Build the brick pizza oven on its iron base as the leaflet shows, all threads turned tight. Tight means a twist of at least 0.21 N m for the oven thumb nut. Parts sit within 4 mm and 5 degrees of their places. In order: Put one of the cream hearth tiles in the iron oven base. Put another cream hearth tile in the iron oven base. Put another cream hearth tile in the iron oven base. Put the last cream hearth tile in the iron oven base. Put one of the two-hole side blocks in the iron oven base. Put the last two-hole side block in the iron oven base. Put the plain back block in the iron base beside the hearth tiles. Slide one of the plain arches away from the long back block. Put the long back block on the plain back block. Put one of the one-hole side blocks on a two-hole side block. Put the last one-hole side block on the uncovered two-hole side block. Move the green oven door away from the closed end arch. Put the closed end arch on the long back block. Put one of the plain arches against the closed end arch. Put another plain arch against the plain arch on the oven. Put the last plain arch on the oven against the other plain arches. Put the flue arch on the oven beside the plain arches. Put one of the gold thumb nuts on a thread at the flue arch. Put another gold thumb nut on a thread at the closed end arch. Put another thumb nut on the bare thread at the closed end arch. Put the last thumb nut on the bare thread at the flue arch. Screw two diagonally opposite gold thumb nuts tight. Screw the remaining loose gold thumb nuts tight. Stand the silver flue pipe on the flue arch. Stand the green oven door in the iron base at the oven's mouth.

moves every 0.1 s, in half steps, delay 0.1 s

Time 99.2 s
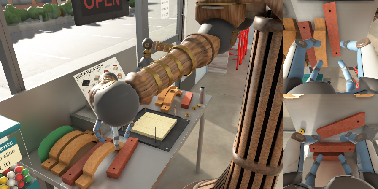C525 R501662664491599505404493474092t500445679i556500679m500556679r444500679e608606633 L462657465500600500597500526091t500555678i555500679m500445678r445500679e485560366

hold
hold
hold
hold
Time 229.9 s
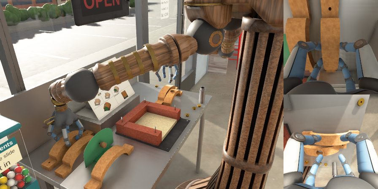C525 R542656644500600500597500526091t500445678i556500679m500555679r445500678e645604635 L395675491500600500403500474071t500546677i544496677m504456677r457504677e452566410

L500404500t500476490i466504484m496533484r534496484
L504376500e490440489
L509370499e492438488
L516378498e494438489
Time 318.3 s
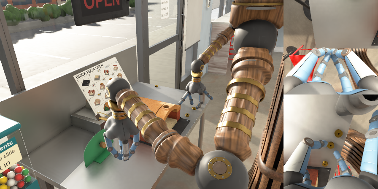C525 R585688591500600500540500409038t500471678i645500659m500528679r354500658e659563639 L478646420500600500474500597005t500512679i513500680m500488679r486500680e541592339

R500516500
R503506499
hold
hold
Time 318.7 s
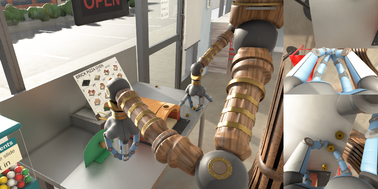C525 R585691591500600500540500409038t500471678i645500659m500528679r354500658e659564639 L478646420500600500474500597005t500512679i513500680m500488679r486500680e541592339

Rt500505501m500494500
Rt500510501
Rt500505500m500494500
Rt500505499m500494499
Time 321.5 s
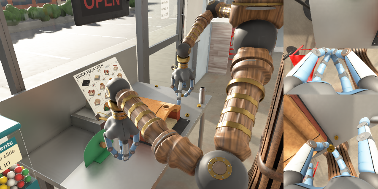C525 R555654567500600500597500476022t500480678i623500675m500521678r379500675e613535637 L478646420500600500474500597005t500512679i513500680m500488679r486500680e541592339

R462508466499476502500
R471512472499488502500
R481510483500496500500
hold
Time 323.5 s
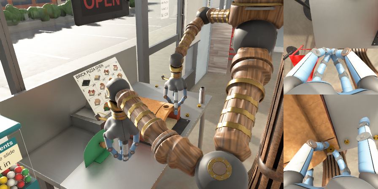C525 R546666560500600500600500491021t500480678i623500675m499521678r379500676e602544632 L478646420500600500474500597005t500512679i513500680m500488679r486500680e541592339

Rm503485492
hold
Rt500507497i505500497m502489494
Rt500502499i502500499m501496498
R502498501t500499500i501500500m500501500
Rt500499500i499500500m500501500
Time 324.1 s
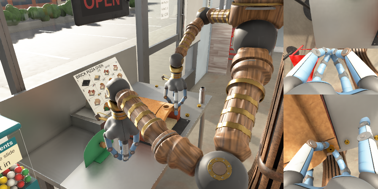C525 R546665560500600500600500491023t500479679i624500674m499522679r379500676e602544632 L478646420500600500474500597005t500512679i513500680m500488679r486500680e541592339

R504496502t500498500m500502500
R506478502t500498500m500502500
R508458506i505500497r495500497
R522442516500504500500t500495500i512500493m500505500r488500492
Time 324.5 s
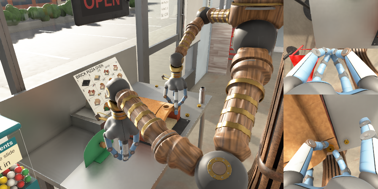C525 R547663560500600500600500491027t500477679i622500675m499524679r379500676e603543633 L478646420500600500474500597005t500512679i513500680m500488679r486500680e541592339

R538436527500510500500t500495500i516500490m501504500r482500488
R551450539500522500500i513500490r485500489
R560468548500532500500i509500493r487500490
R559484549501536498500m500501500r492500493e576480520
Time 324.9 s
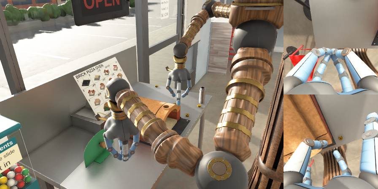C525 R554651566499600500598500482036t500472679i637500665m500528679r363500665e614533637 L478646420500600500474500597005t500512679i513500680m500488679r486500680e541592339

R558494547501536498500r494500496e574486516
R557502544500536500500i505500495e579494514
R557506544500538500500i505500496
R558510542501536498500i505500496
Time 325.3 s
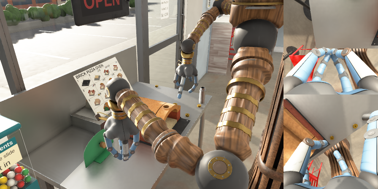C525 R566649576499600500589501455037t500472679i642500661m500528679r355500658e632530641 L478646420500600500474500597005t500512679i513500680m500488679r486500680e541592339

R555512543500536500500
R554516543500536500500i503500497
R554520543500536500500
R552526540500536500500
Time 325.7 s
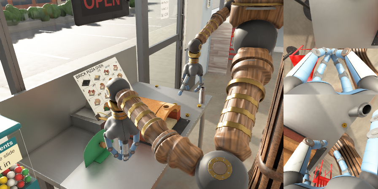C525 R580653587500600500571500429037t500472679i646500658m500529679r355500658e655533642 L478646420500600500474500597005t500512679i513500680m500488679r486500680e541593339

R551534539501536498500
R550546537501536498500
R545556537500534500500
R541572531500524500500
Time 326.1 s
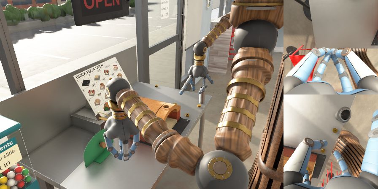C525 R589660595500600500551500414037t500472679i646500657m500529679r355500658e667537641 L478646420500600500474500597005t500512679i513500680m500488679r486500680e541593339

R532582522502512501500
R519572512
R508552506
R502526501
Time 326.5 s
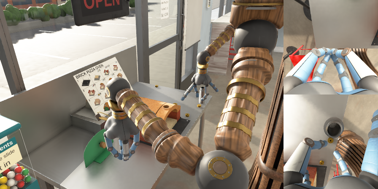C525 R596677600500600500540500409037t500472679i646500657m500529679r355500658e674549639 L478646420500600500474500597005t500512679i513500680m500488679r486500680e541593339

hold
Rr499500500
R503498499
R503502499
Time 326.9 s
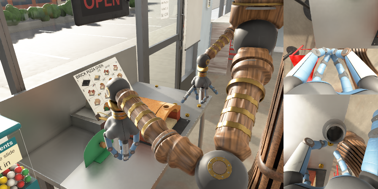C525 R596680601500600500541500409037t500472679i646500657m500529679r353500657e674552638 L478646420500600500474500597005t500512679i513500680m500488679r486500680e541592339

R501516498
R500530500
R500536500
R500534500
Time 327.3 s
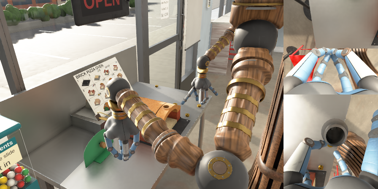C525 R596685601500600500541500409037t500472679i646500657m500529679r355500658e673556638 L478646420500600500474500597005t500512679i513500680m500488679r486500680e541593339

R501528498
R503522499
R503512499
hold
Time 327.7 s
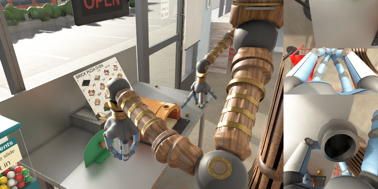C525 R596691601500600500541500409037t500472679i646500657m500529679r355500658e672560637 L478646420500600500474500597005t500512679i513500680m500488679r486500680e541592339

hold
Rt500503500m500497500
Rt500505500m500495500
Rt500505500m500495500
Rt500505500m500495500
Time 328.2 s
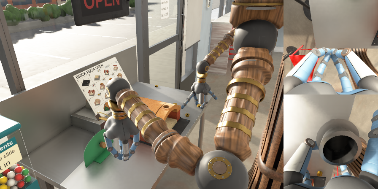C525 R596691601500600500541500409031t500475679i646500657m500525679r355500658e672560637 L478646420500600500474500597005t500512679i513500680m500488679r486500680e541592339

Rt500505500m500495500
Rt500501499m500498499
Rt500504498i497500502m500493497r501500500
Rt500508495i493500506m500488493r505500504
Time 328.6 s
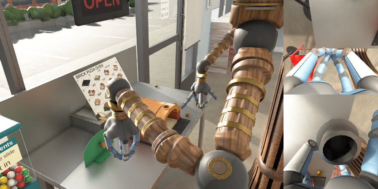C525 R596691601500600500541500409024t500478679i646500658m500522679r355500659e672560637 L478646420500600500474500597005t500512679i513500680m500488679r486500680e541592339

R503496499t500510495i492500506m500486492r508500507
R503478499i492500506m500487493r507500506
R501456498i492500506r506500504
R501432498i492500505r505500504
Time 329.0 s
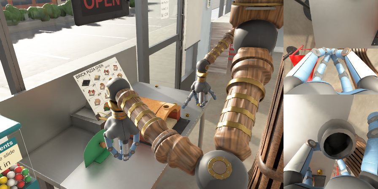C525 R596688600500600500541500409021t500480678i637500665m500520678r365500667e672558638 L478646420500600500474500597005t500512679i513500680m500488679r486500680e541593339

R502414501i492500505r503500502
R502402501i492500505
R500396500i492500505
R501392498i492500504r502500501
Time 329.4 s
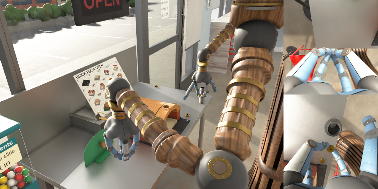C525 R596665601499600501541501409021t500480678i626500672m500520678r371500671e675539639 L478646420500600500474500597005t500512679i513500680m500488679r486500680e541592339

R496396498498498499500i492500504
R467416495498496499500i493500504r503500502
R434442491500494500500i495500503r503500502
R407470488500494500500
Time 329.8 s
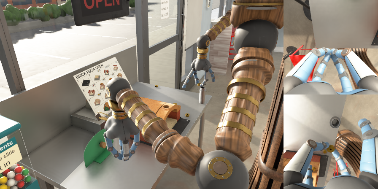C525 R589647600499600501543501410021t500480678i617500676m500520678r374500673e670526639 L478646420500600500474500597005t500512679i513500680m500488679r486500680e541593339

R395492485498494499500r501500500
R393500485500494500500
R395498485500494500500m499488494r501500500
R395496485500494500500r504500502
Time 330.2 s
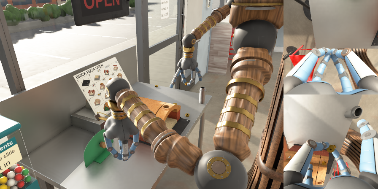C525 R565646597501600500547500412021t500480678i616500677m500520678r375500673e647530642 L477646421500600500474500597005t500512679i513500680m500488679r486500680e541592339

R396498484501494503500e394514494
R398498484501494503500r504500502
R397498486499494502500
R394500487499494502500r503500501
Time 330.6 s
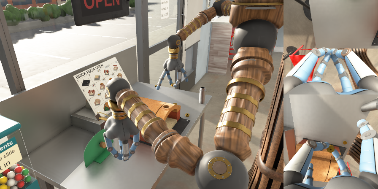C525 R544646593501600500550499414021t500480678i616500677m500520678r379500675e629532641 L478646420500600500474500597005t500512679i513500680m500488679r486500680e541592339

R394500487501494503500e403520473
R397498486501494503500r503500501e406514471 Le495502502
R398496484501494503500e409518468
R397498486501494503500e410518461
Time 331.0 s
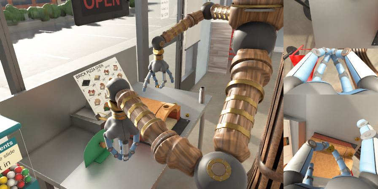C525 R520646590501600500554499416021t500480678i616500677m500520678r383500676e609537635 L478645420500600500474500597005t500512679i513500680m500488679r486500680e541593339

R403508489e417524460
R427524493501498503500
R457540494
R483542499
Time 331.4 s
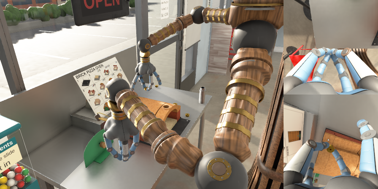C525 R499651587501600500557499418021t500480678i616500677m500520678r383500677e590544626 L477646420500600500474500597005t500512679i513500680m500488679r486500680e541592339

R499538502
R506522502
hold
hold
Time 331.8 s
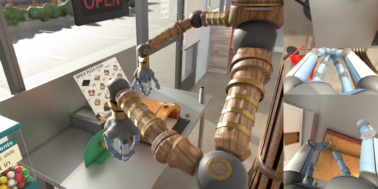C525 R499657587500600500557500418021t500480678i616500677m500520678r383500677e589547625 L478646420500600500474500597005t500512679i513500680m500488679r486500680e541592339

hold
hold
R504498502
R506498502
hold
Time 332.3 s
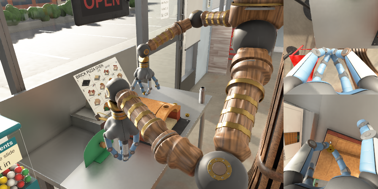C525 R499657587500600500557500418021t500480678i616500677m500520678r383500677e589547625 L478646420500600500474500597005t500512679i513500680m500488679r486500680e541592339

hold
R502498501
hold
R502502501
R504508502
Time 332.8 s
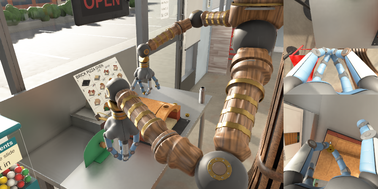C525 R499657588500600500557500418021t500480678i616500677m500520678r383500677e589548625 L478646420500600500474500597005t500512679i513500680m500488679r486500680e541592339

R504514500e492506494
R504514500
R504514502
R504514502
